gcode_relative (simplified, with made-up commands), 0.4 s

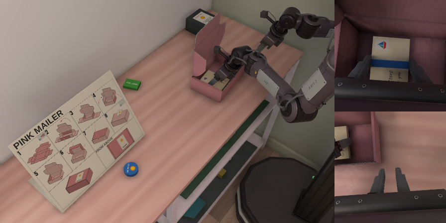R 407 -156 131, 40 0 -92, 0 -100 0, 22. L 519 24 34, 47 0 -88, -1 -100 -1, 79. Base. Camera 108 1020 1076, 36 -53 -77, -83 -56 0

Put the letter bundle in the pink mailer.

T2 G91 G1 X0.0 Y0.1 Z-12.5 A0.0 B0.0 C0.0 S77.6
